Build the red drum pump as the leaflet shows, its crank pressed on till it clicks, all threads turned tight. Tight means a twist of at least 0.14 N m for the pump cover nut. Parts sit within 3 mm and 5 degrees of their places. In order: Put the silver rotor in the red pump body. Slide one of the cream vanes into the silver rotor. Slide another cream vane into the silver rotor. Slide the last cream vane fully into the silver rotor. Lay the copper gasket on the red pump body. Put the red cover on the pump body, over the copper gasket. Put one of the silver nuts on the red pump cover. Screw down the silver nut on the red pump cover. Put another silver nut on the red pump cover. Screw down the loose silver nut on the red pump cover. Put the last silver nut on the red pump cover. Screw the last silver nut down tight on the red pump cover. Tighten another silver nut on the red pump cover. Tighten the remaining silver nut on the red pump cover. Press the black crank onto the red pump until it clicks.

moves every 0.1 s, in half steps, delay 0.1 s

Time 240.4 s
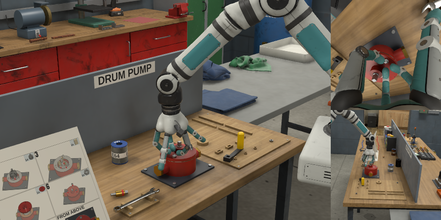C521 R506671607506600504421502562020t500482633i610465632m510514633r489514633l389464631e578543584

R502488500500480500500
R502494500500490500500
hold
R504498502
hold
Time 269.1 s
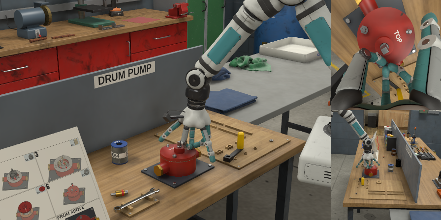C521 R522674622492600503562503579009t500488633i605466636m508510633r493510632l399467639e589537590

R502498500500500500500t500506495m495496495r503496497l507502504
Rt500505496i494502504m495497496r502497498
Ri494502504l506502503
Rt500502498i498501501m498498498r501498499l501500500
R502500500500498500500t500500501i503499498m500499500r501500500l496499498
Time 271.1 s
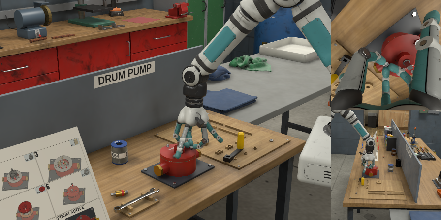C521 R522674622496600492429503570013t500486633i608465634m508512633r492512633l391464632e588539594

R502498500500516500500m498495500r503496500
R502500500500550500500t500501499m500499499r500499499
R502502500500582500500t500503496i503499497m498497496r502497496l499500499
R502502498500594500500t500504496i501499499m497497496l501500501
R502500498500594500500i500499500l502501502
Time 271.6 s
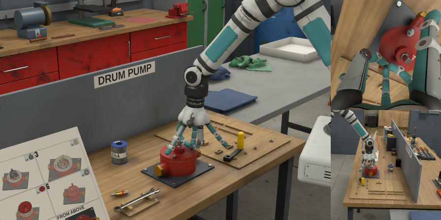C521 R522674622493600495466503594009t500488633i608465633m508510633r492510633l390464632e589538593

R502498500500592500500i499500501l503501502
R502500500500590500500t500505496i498501502m497496496r503496497l503501503
R502500500500588500500i497501503m496496496l504501503
R504498500500582500500t500506495i496502503r504495496l506502505
R502498500500552500500i496501503m495495495
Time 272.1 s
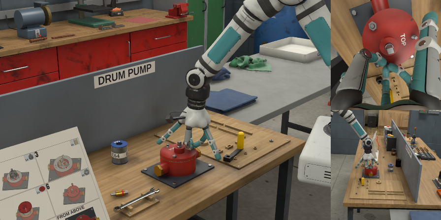C521 R522674622492600501550503587009t500489633i605466636m508511633r492511633l395466636e589537591

R502498500500518500500
Rt500507495i499500500m495494495
hold
Rt500506496m496496496
Rt500502499m498498499r501498499
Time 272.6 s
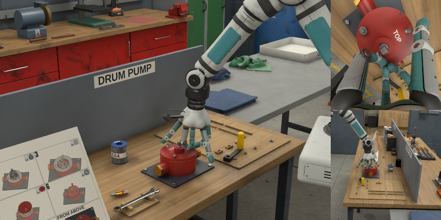C521 R521674622492600503562503578009t500489633i597468642m508511633r492511633l399467639e589537590

R504500500500494502500t500499500m501500500r500501500
R504500500500464502500m501501500
R502500500500432500500t500498500r499501500
R502500502500416500500t500498500m501501500r499501500
R502498502500412500500m501501500r499501500
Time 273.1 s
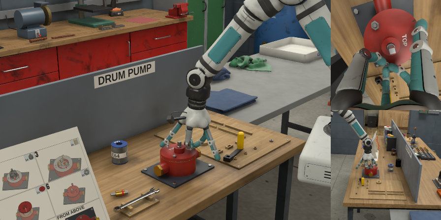C521 R522674622491600500531503595011t500487633i596469643m508512633r492511633l399467640e590537591

R502498502500410500500
R502498502500408500500t500499500i505498496l494498496
R502498502500406500500i511497492l491497493
R502498500500404500500m499500500
R502498500500430500500i515496488l493498494
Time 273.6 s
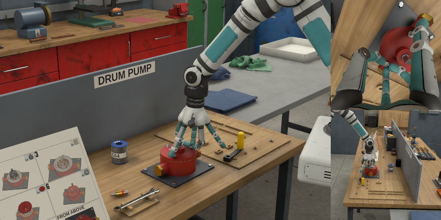C521 R522674622495600494447503585014t500486633i599468641m509512633r491512633l395466636e588538593

R502498500500470500500
R502498500i508497493m500499500l496499497
Ri507497494m501499500l496499496
Rt500501500i505498495m501498500r500499500
Rt500505500m499496500r502497500
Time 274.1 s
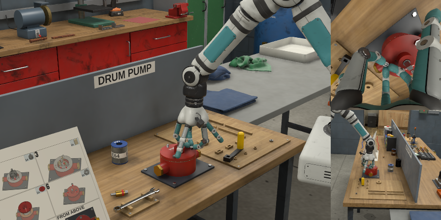C521 R522674622496600492429503570013t500486633i610464632m507513633r491512633l389464631e588539593

R502500500500504500500t500506500m498495500r503496500
R502500500500530500500t500506500m498495500r503496500
R502500500500566500500t500502498m499498498r501499498
R502502500500588500500t500504496i497501503m497497496r502496496l502501502
R502502500500594500500i495502504l505501504
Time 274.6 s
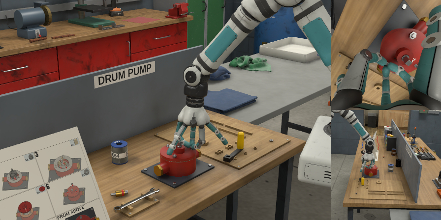C521 R522674622494600494456503590009t500489634i613463629m508510634r492511634l388464629e588538593

R504500500500594502500i494502505l505502505
R504500500500592502500t500505496i494502505m496497496l506502505
R504500500500590500500i495502504r503495496l506502505
R504500500500586500500i494502504m495496496l506502505
R504500500500572500500t500506495i494502504m495496495l506502504
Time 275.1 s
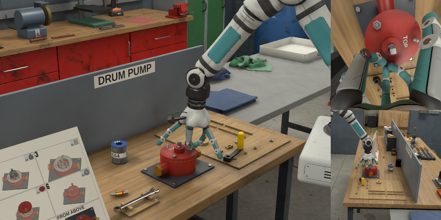C521 R521674622491600501541503591009t500489633i605466636m508510633r493511633l395466636e590537591

R502500500500538500500i494502504m494495495r503494495l506502504
Rt500507495i494502504l504501502
R504498500500502500500i494502504l505501503
Ri494502504l506502503
Ri494502503l506502504
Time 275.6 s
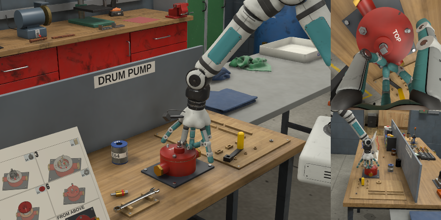C521 R521674622492600503563503578009t500489633i596469642m508510633r493511633l403468641e590537590

R502500500500498500500t500504497i497501501m496497497r502496497l502501501
Rt500501500i502499499m499499500r500499500l497499498
R504500500500484500500t500499500i505498498m501500500r500501500
R504500500500450500500i504499498m501501500r499501500l496499498
R502500500500422500500t500498500
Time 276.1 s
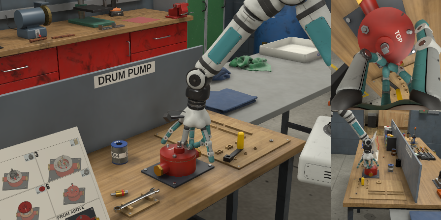C521 R522674622492600503554502584009t500488633i596469642m508510633r493511633l404469641e590537590

R502500502500412500500t500498500m501502500r499502500
R502498504498410500500t500498500m501502500r499501500
R502498502498408500500
R502498502500406500500t500499500i506498496m500501500l495498497
R500498500500406502500i510496493m499500500r500499500l491497493
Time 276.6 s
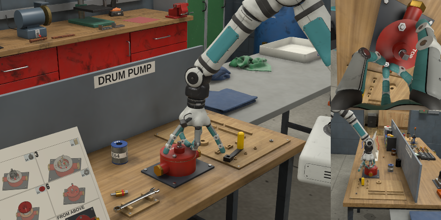C521 R522674622493600495472503596014t500486633i596469641m509513633r491513633l402468641e589538592

R500498500500412502500i513496491l491497493
R502498502500446500500i511496492l492497493
R502498502500482500500t500500499i507498494m500499499l491497492
hold
Rl496499497
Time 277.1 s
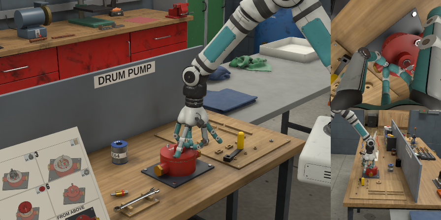C521 R522674622496600492429503570013t500485633i611464631m508513633r491512633l391465633e588539594

Rt500502500i503499497m500498500r501498500l497499497
R502498500500502500500t500505500m498496500r503496499
R502498500500510500500
R502498500500544500500t500503500m498496500r503496500
R502500500500578500500t500501499m500499499r501499499
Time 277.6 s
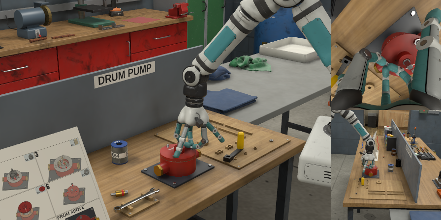C521 R522674622495600492435503576008t500488633i610465632m507510633r493510633l388464630e588539594

R502502500500592500500t500504497i502499498m498497498r502497497l502500501
R502502498500594500500t500507495i499500501m497496496r504495495l506502505
R502500498500592500500t500508494i495501504m496495495r504494495l506502505
R502500500500590500500i494502505l506502505
R502500500500588500500i493502505l506502505
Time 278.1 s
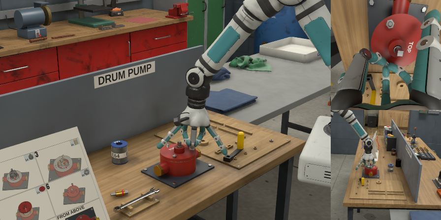C521 R522674622492600498515503599008t500488633i607465635m507510633r493510633l393465634e589537592

R502500500500584500500i494502504l506502505
R502500500500560500500i495502504l506502504
Ri494502504l506502504
R502500500500504500500l506502504
Ri498501501l507502504
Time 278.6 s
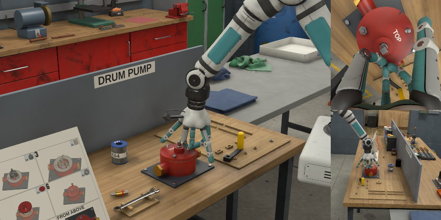C521 R522674622492600503562503578008t500488633i598468641m507510633r493510633l401468640e589537590

Rt500507495i499500500m497495496
Rt500503498i501500500m498498498r502497498l501500500
R502500500500496500500t500499500m500501500r500501500l496499498
R502500500500470500500
R502500500500438502500m501501500r499501500
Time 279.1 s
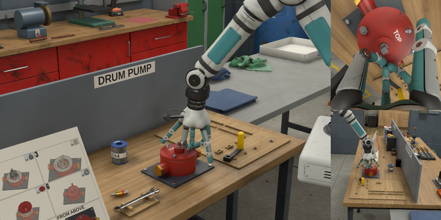C521 R522674622492600503559503581009t500488633i598468641m507510633r493511633l404469642e589537590

R502500502500418502500t500498500m501501500r499501500
R502498502500412500500t500498500i501499499m502501500r499502500
R502498502500410500500t500498500
R502498502500406500500i500500499m501501500
R502498502500404500500i502499498r500500499l495498496
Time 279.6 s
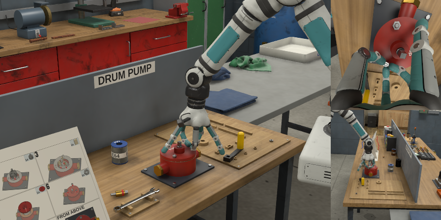C521 R522674622492600496484503599014t500485633i596468643m509512633r491513633l402468641e589538592

R502498500500406500500i512496491m499500500l490497493
R502500500500424500500i512496491l489496491
R502500500500462500500i511497492r500499500l491497492
R502498502500490500500i513496489l494498495
hold
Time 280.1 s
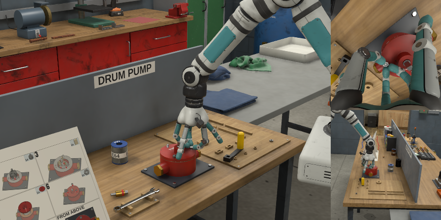C521 R522674622496600492429503570014t500485633i602467638m507513633r492512633l391465632e587539594

Ri509497492m502499500
Rt500504500m499496500r502497500l499500499
R502498500500504500500t500506500m498495500r503496500
R502498500500522500500r503496500
R502498500500558500500t500501499m500499499r501499499
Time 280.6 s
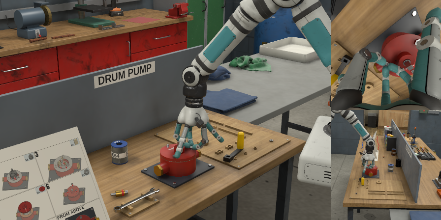C521 R522674622496600493431503573009t500488634i610464632m507511634r493510633l389464631e587539594

R502500498500586500500t500504496m498497496r502498497l499500499
R502502498500594502500t500505495i500501500m497496495r502497496l501500501
R502500500500594502500i498501501m497497497r502497497l502501502
R502500500500592500500i498501502m497496497r502496497l503501503
R502500500500590500500i498500502l504501503
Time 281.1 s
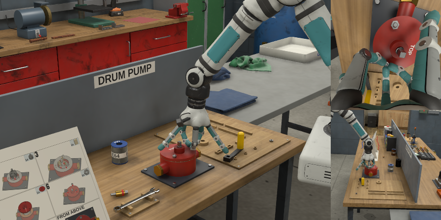C521 R522674622491600498505503600009t500488633i607466635m508510633r493510633l391465632e589537592

R502500500500588500500t500506496i499500501r503495497l504501504
R502500500500578500500i497501502m496495496r503495496l504501503
R502500500500544500500t500507495i497501502l505502504
R502500500500514500500i497501502m495494495r504494495l504501503
Ri495502504l502501501
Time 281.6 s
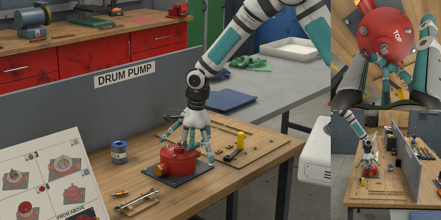C521 R522674622492600503562503578009t500488633i603467638m508510633r493510633l399467639e589537590

Ri494502504
Rt500505496i496501503m497496496r503496496
R502500500500498500500t500502499i501499499m499499499r501499499
R504500502500488500500t500499500i504499497m500501500r500501500
R504500502500456500500i504499497m501501500
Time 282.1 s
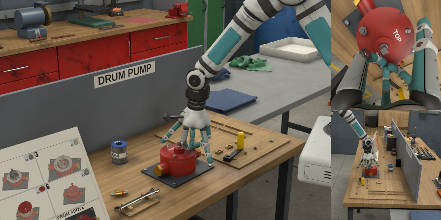C521 R521674622492600503562502579009t500488633i599468640m508510633r493510633l404469643e589537590

R502500502500426500500t500498500r499501500
R502498502500414500500t500498500m501501500r499502500
R502498502498412500500m501501500r499502500
R502498502498410500500t500499500l495498496
R502498500500406500500i505498496r499500500l489496492
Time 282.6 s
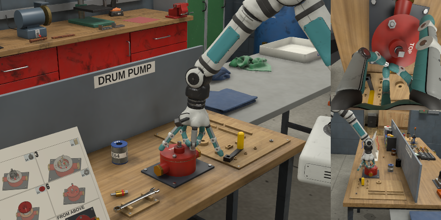C521 R522674622492600497494503600013t500486633i602467638m509512633r492512633l404469643e589538592

R502498500500404502500i508497494l490496493
R502498502500408502500i508497493m499500500r500499500l486495489
R502500502500438500500i506498495l492497493
R502500500500476500500i504499496l493498494
R502498500
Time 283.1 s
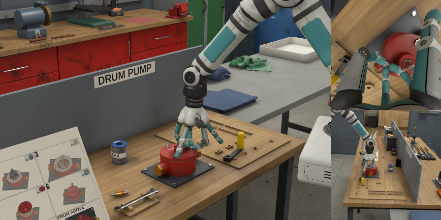C521 R522674622496600492429502571013t500486633i609464633m508512633r491512633l391464633e588539594

Rm501499500
Rt500502500m501498500r501499500l499500499
R502498500500502500500t500505500m498495500r503496500l499500499
R502498500500506500500t500506500
R502498500500536500500t500503500m499497500r502498500
R502500500500572500500t500503497i502499498m499498497r502498497l499500499
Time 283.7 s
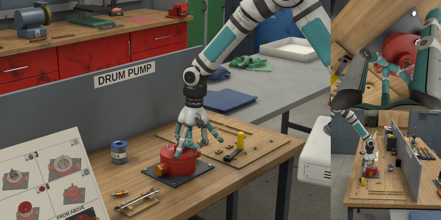C521 R522674622496600492430502572009t500488634i610464632m507510634r492510634l389464631e588539594

R502502500500590500500t500504496i500500499m497497496r502497496l501500501
R502502498500594500500i499500501l502501502
R502500498500594500500t500504496i498501501l503501503
R502500500500592500500i498501501m497497497l504501503
R502498500500588500500t500505495i497501502m497496496r503496496l505501504
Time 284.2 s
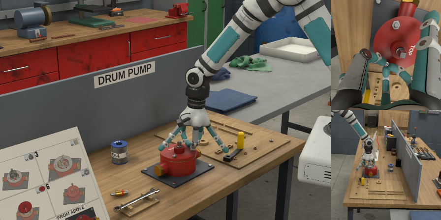C521 R522674622492600498503503600009t500488633i607465634m507510633r492510633l391465633e589537592

R502498500500586500500i494502505m496496496r504496496l504501503
R502498500500566500500t500506495i494502504r504495496l506502504
R502498500500532502500t500507495i494502504m496495496l505502504
Ri495502503m495495495l506502504
R502498500500500500500i493502504l506502504
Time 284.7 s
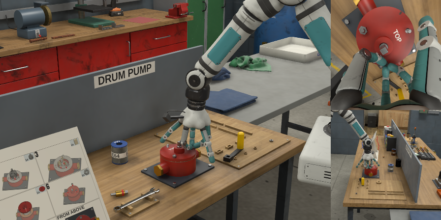C521 R522674622492600503562503578009t500488633i600468639m507510633r492510633l398467638e589537590

Ri493502504r504495495l503501502
Ri493502504l503501502
Rt500503498i499500500m497497498r502497498l501500500
R502498500500498500500t500499500i504499498m500499500r500499500l499500499
R502498500500478500500m500501500r500501500
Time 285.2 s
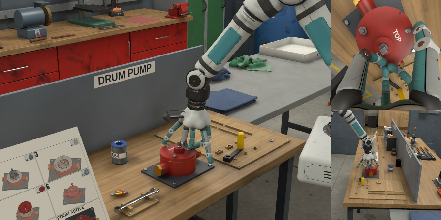C521 R522674622492600503562503578009t500488633i592470644m507510633r492510633l404469642e589537590

R502500500500444500500i504499498m501501500r499501500
R502500502500420500500t500498500m501501500r499502500
R502498502500412500500m501501500
R502498502500410500500
R504498502498408500500t500499500i507498496l494498496
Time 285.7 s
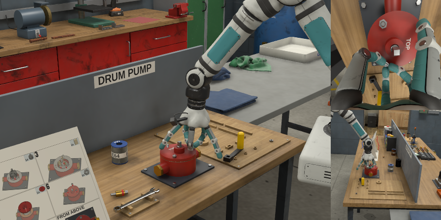C521 R521674622492600499513502599012t500487633i597469641m508512633r491512633l402469641e589537592

R502498500498406500500i511496492l490496492
R502498500500406500500i511496492l488496491
R502500502500418500500i508497493l491497492
R502500502500454500500i507498493l494498495
R502498500500486502500i504499497
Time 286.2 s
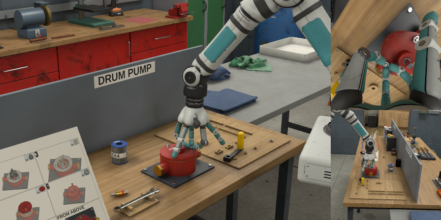C521 R522674622496600493434503575013t500486633i608465634m508512633r491512633l391465632e588539594

Ri504499496
R502498500500500500500
Rt500503500m500497500r502498500l499500499
R502498500500502500500t500505500m498495500r503496500
R502498500500516500500t500505500m498495500r503496500
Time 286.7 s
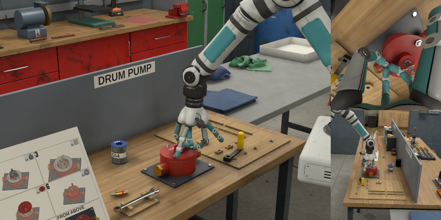C521 R522674622496600492429503570012t500486633i613464629m507512633r491512633l388464630e587539594

R502498500500552500500t500500499m499497499r501499499
R502500500500582500500t500503497i499500501m498498497r502497497l501500501
R504502500500592500500t500504496i496501504m497498496r502496496l505501504
R504500500500594500500i494502505l506502505
R504500498500592500500t500505497i494502505m496498497l506502505
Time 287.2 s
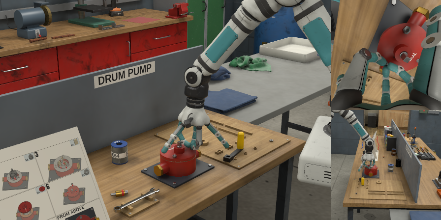C521 R521674622493600495475503597008t500488633i612464629m508509633r493511633l388464630e589538593

R504500498500590500500i494502505m496497496r503495496l506502505
R504500498500588500500t500505496i494502505l506502505
R504500500500582500500t500506495i494502505m495496495r503494495l506502504
R504500500500552500500i494502504m495495495r504493495l506502504
R504498500500520500500i494502504l506502504
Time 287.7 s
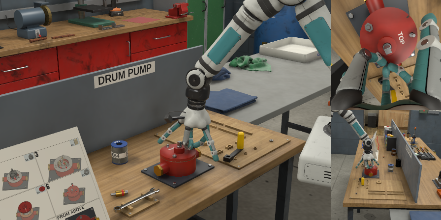C521 R521674622492600502556503583009t500488633i603467637m507510633r493511633l397467637e589537591

Ri495502503l507502504
Rt500507495i494502503m494495495l507502504
Rt500505496i496501502m495496496r503495496
R502500500500498500500t500502499i501500500m498499499r501498499l499500500
R502500500500492500500t500499500i504499498m501500500r500501500l495499498
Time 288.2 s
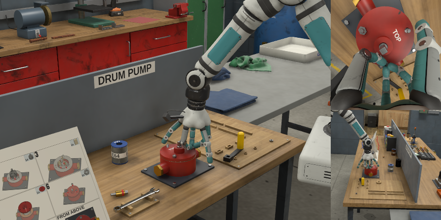C521 R522674622492600503563503578008t500488633i595469642m508510633r493511633l406470643e589537590

R502500500500464500500m501501500
R502500500500432500500t500498500r499501500
R502498502500416500500t500498500m501502500r499501500l500500499
R502498502500412500500r499502500
R502498502498410500500t500499500i504498497r499501500l496498497
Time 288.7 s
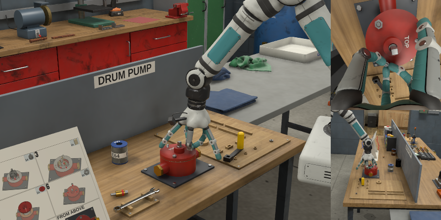C521 R522674622492600500523502597011t500487633i598468641m509511633r492512633l402469641e589537591

R502498502498408500500i509497493l490496493
R502498502500406502500i511496492r500499500l490496493
R502498500500404502500i510497492m499500500l490497492
R502498500500430500500
R502500502500470500500i503499497l495499496
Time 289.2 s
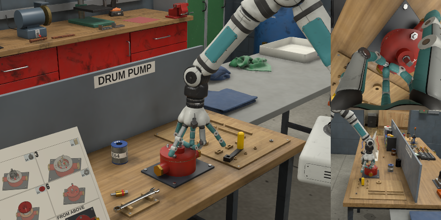C521 R522674622495600493439502579013t500486633i610465632m509512633r492512633l392465634e588539593

Ri504499496
R502498500i502499498m501499500
Ri502499498
Ri502499497
Rt500502500i503499497m500497500r501498500
R502498500500502500500t500505500m498495500r503495500
R502498500500512500500t500505500
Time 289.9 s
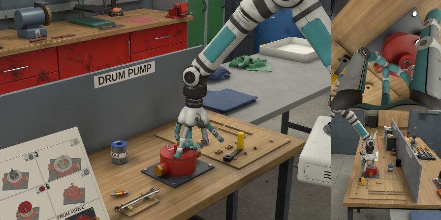C521 R522674622496600492429503571012t500486633i609465633m508512633r492512633l387464629e588539594

R502498500500546500500t500500499m498498499r502497499
R502502500500580500500t500503497m498498497r502497496
R502502498500594500500t500504496i500500499m497498496r503496495l503501502
R504500498500594500500i499500501r503497496l504501504
R502500498500592500500i498501502m497497497r503496496l505501504
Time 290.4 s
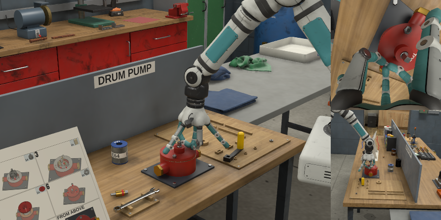C521 R522674622493600495473503596008t500487633i609465632m507509633r493510634l388464630e589538593

R502500498500590500500t500505497i498501502l506502505
R502498500500588500500t500505496i497501502r504495495l506502505
R502498500500584500500t500506496i496501503m497495496r504494495l506502505
R502498500500556500500t500506495i496501503m496495496l506502504
R502498500500522500500t500507495i494502504r505493495l505502504
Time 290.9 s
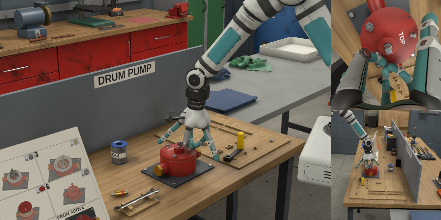C521 R522674622492600502555503584009t500488633i604466637m507510633r493510633l396466637e589537591

hold
Ri495501503l505501503
Rt500506495i496501502r504494495l501500501
R502500500500498502500t500502498i500500501m498498498r502498498l499500499
R502500500500494502500t500499500i502499499m500501500r500501500
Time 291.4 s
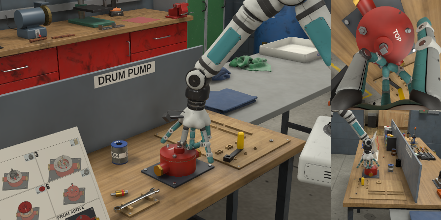C521 R522674622492600503563503578008t500488633i598468641m507510633r493510634l403468642e589537590

R502500500500468500500i503499498m501501500
R502500500500436500500t500499500r499501500
R502498502500418500500t500498500m501501500r499501500
R502498502500412500500m501501500r499502500
R502498502500408500500i501500499m501501500l499499499
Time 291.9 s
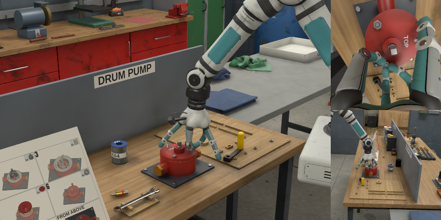C521 R522674622491600500525503597011t500487633i600467640m508511633r492511633l400468640e589537591

R502498502500406500500i505499496r500501500l494498496
R502498502500406500500i508498494l492497494
R502500500500406500500i509497493r500499499l491497493
R502500500500426500500i507497494
R502498500498466500500i506498495
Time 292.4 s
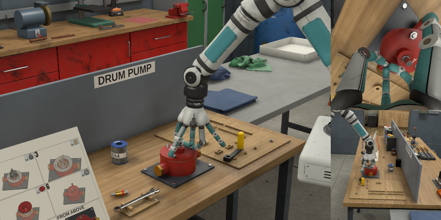C521 R522674622495600493440502580014t500485633i606466634m509512633r491513633l393465635e588539593

Rl496499496
R502498500500500500500
hold
Rt500504500m499496500r502497500l497499497
R502498500500502500500t500505500m498495500r503496500
